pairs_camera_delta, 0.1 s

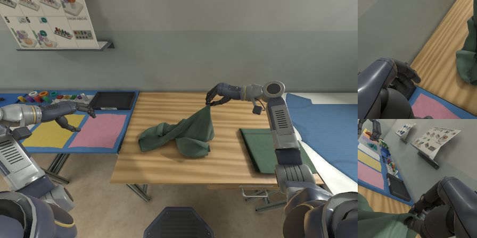R 140 -76 589, -54 39 75, -77 -59 -25, 0, tips 15 36 125, 21 52 126, 4 51 127, -12 47 122, -28 49 109. L -386 13 524, 15 47 87, -57 76 -31, 60, tips 15 -9 124, 21 -84 125, 4 -84 125, -13 -84 122, -28 -87 109. Base. Head 0 49. Camera 775, 0 -66 -75

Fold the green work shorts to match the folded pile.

R: position x=-11 y=-32 z=-31 rotation rx=+1.4 ry=-0.6 rz=+3.1 grip=-1 thumb thumb_x=+5 thumb_y=+37 thumb_z=-20 index index_x=-2 index_y=-22 index_z=-11 middle middle_x=+1 middle_y=-13 middle_z=-8 ring ring_x=+0 ring_y=+0 ring_z=+0 little little_x=+0 little_y=+1 little_z=+0 | L: position x=+0 y=+0 z=+0 grip=-1 thumb thumb_x=+0 thumb_y=+0 thumb_z=+0 index index_x=+0 index_y=+0 index_z=+0 ring ring_x=+0 ring_y=+1 ring_z=+0 little little_x=+0 little_y=+0 little_z=+0 | base forward=+0 left=+0 turn_left=+0.0 | head pan=-0.1 tilt=+0.0
